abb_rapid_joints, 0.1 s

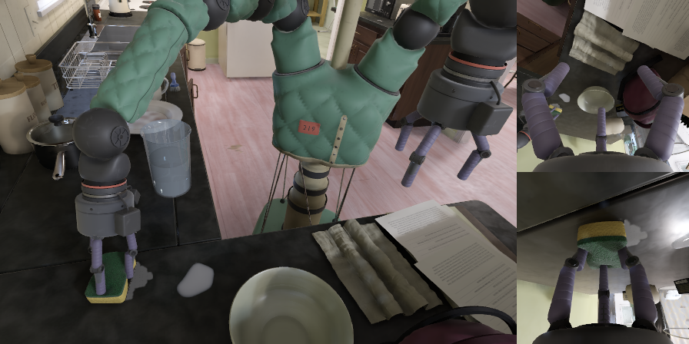R joints 14 71 2 44 -12 40 -54, 796 -302 23, 36 9 -93, -66 73 -19, 47. L joints -7 33 8 81 -23 62 19, 596 153 235, 0 0 -100, 0 100 0, 102. Torso joints 248. Camera 1030 -12 493, -78 -17 -60, -27 96 8
T_ROB_R: MoveAbsJ [13.9,71.0,1.6,43.9,-12.3,39.5,-54.2], vmax, fine, tool0;
T_ROB_R: g_MoveTo 47.3;
T_ROB_L: MoveAbsJ [-7.3,33.2,8.4,81.1,-22.8,61.8,18.9], vmax, fine, tool0;
T_ROB_L: g_MoveTo 102.0;
Set_torso [247.5];

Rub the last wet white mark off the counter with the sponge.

T_ROB_R: MoveAbsJ [10.7,66.8,5.5,50.1,-16.4,34.7,-47.1], vmax, fine, tool0;
T_ROB_R: g_MoveTo 45.9;
T_ROB_L: MoveAbsJ [-7.2,33.1,8.4,81.1,-22.7,61.9,18.8], vmax, fine, tool0;
